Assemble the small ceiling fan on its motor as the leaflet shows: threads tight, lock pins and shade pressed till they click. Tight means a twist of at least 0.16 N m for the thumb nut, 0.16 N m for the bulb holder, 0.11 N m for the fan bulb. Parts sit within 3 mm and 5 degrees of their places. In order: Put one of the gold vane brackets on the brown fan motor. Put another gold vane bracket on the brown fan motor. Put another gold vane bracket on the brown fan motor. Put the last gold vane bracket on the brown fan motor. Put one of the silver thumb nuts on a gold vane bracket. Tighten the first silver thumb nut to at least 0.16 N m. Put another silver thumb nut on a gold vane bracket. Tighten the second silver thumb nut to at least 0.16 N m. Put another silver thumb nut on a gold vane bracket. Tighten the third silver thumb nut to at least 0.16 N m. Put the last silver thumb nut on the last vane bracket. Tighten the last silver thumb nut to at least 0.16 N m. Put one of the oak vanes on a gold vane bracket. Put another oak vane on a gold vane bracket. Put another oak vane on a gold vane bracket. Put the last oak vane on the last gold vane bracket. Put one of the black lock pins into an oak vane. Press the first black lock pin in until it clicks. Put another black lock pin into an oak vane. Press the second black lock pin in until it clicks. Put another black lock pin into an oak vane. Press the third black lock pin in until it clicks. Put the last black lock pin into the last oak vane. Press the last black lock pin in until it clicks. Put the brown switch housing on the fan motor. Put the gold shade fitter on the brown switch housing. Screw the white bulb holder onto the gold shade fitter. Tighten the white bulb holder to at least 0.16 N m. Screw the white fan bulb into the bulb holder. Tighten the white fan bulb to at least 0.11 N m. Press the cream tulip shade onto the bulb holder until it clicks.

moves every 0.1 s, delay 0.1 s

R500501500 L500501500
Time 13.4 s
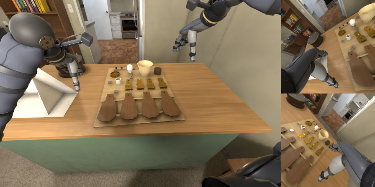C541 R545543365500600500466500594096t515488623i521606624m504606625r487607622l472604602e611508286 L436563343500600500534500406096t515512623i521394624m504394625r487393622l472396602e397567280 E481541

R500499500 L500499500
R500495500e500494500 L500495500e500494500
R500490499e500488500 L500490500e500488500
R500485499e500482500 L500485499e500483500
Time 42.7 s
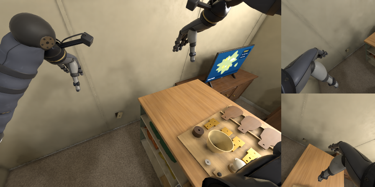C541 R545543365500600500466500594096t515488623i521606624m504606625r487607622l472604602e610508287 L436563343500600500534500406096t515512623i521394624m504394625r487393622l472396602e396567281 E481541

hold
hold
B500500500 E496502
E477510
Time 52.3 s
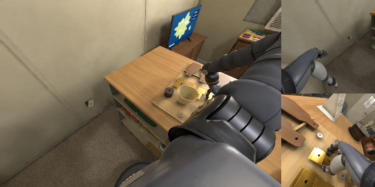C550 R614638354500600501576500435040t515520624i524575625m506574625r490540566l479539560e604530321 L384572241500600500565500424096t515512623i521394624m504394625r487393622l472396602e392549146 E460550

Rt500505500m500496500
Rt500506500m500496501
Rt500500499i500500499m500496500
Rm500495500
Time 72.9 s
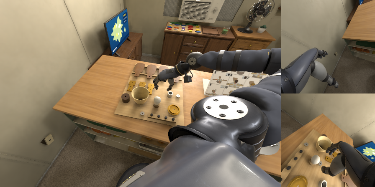C550 R530617359499600500404499528049t515515624i524579625m506579625r490540566l479539559e614541307 L384571241500600500565500424096t515512623i521394624m504394625r487393622l472396602e392548145 E460550

R454516536500498500500
R453518532501497500500
R453519530501497500500
R454520533501498500500
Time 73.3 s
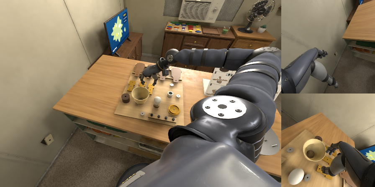C550 R510623374499600499403500524050t515514624i524579625m506579625r490540566l479539559e601553328 L384571240500600500565500424096t515512623i521394624m504394625r487393622l472396602e392548145 E460550

R456521537501498500500e454526533
R457523538501498500500e450523530
R458525537501498499500
R462530533501498500500
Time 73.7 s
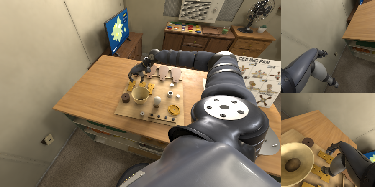C550 R491633389500600499402500521050t515514624i524579625m506579625r490540566l479539559e581565342 L384571240500600500565500424096t515512623i521394624m504394625r487393622l472396602e392548145 E460550

R468535527502498500500
R482537516
R495533506
R502520501501500500500
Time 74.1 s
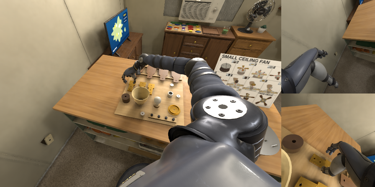C550 R479647399500600499402501519050t515514624i524579625m506579625r490540566l479539559e561576348 L384571240500600500565500424096t515512623i521394624m504394625r487393622l472396602e392548145 E460550

R502507500
hold
hold
hold
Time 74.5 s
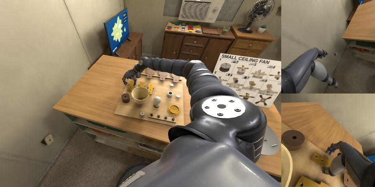C550 R479650399500600500402500519050t515514624i524579625m506579625r490540566l479539559e560578347 L384571240500600500565500424096t515512623i521394624m504394625r487393622l472396602e392548145 E460550

R503503497500501500500
R506506493500502500500
R505512494500502500500
R502516498
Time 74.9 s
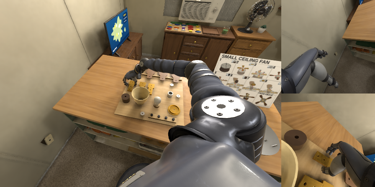C550 R481652397500600500402500521050t515514624i524579625m506579625r490540566l479539559e562578347 L384571240500600500565500424096t515512623i521394624m504394625r487393622l472396602e392548145 E460550

R500512500
hold
hold
Rt500504500i500496500m500496500
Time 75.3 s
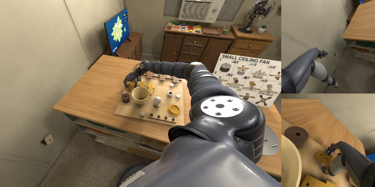C550 R481655397500600500402500521050t515514624i524579625m506579625r490540566l479539559e561580346 L384571240500600500565500424096t515512623i521394624m504394625r487393622l472396602e392548145 E460550

R500501500t500505500i500495500m500495500
Rt500505500i500495500
Rt500504500i500495500m500495500
Rt500504500i500496500m500495500
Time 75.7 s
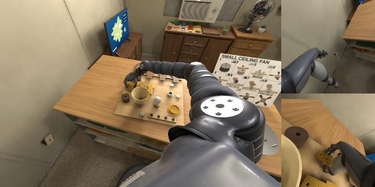C550 R481655397500600500402500521040t515519624i524574625m506574625r490540566l479539559e561580346 L384571240500600500565500424096t515512623i521394624m504394625r487393622l472396602e392548145 E460550

Ri500496500
Rt500504500i500495500m500495500
Rt500504500m500495500
Rt500499500i500498500m499500500
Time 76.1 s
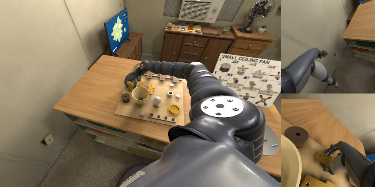C550 R481655397500600500402500521032t515522624i524569625m506569625r490540566l479539559e561580346 L384571240500600500565500424096t515512623i521394624m504394625r487393622l472396602e392548145 E460550

Rt501513497i499495499m500495498r500500499l500500499
Rt502528491i498488496m499488495r500500497l500500497
Rt504538485i498482494m499483492l501500497
Rt504535486m499483493r500500497
Rt504535486i498481494m500482493r500500497l501501498
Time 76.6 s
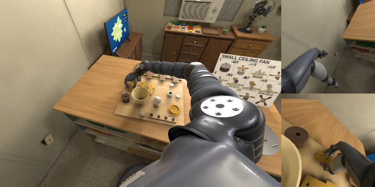C550 R481655397500600500402500521028t515525624i523568625m506568625r490540564l479539557e561580346 L384571240500600500565500424096t515512623i521394624m504394625r487393622l472396602e392548145 E460550

Rl501501498
Rr500500497l500500498
Rr500500497l500500498
R500498500
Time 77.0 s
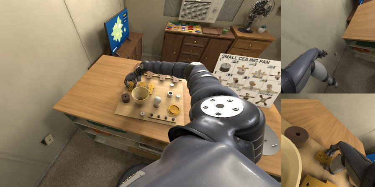C550 R481655397500600500402500521028t515525624i523568625m507568625r490540560l479540554e561580346 L384571240500600500565500424096t515512623i521394624m504394625r487393622l472396602e392548145 E460550

R500485500r500501498l500501498e506488502
R500468500
R500451500
R503445498r500501499l500501499
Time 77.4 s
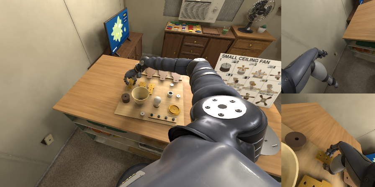C550 R481646397500600500402500521028t515525624i523568625m507568625r490541558l479541552e563576347 L384571240500600500565500424096t515512623i521394624m504394625r487393622l472396602e392548145 E460550

R519453490500497500500
R536467480500495500500
R549480474499493500500r499501499
R554487471499492500500
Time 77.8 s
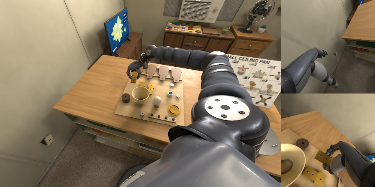C550 R491627392500600501401500517028t515525624i523568625m507568625r490542557l478542551e576567345 L384571240500600500565500424096t515512623i521394624m504394625r487393622l472396602e392548145 E460550

R555492470499492500500
R555494469499492500500
R555495469499491500500
R555495470499491500500
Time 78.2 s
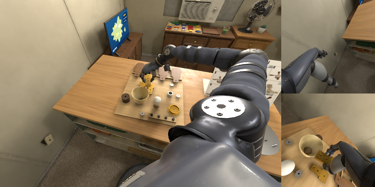C550 R515623379500600500400500505028t515525624i523568625m507568625r490542556l478542551e595558333 L384571240500600500565500424096t515512623i521394624m504394625r487393622l472396602e392548145 E460550

R555496470499491500500e530473465
R556497470499492500500e527476462
R556496470500492500500
R556497469499492500500
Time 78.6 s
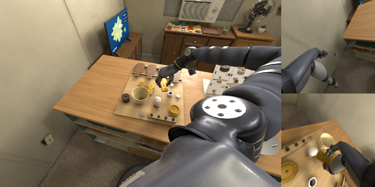C550 R539621366500600501400500493028t515525624i523568625m507568625r490542556l478542551e609546317 L384571240500600500565500424096t515512623i521394624m504394625r487393622l472396602e392548145 E460550

R555497470499492500500
R555497470499491500500
R556498470500491500500
R556498470500492500500
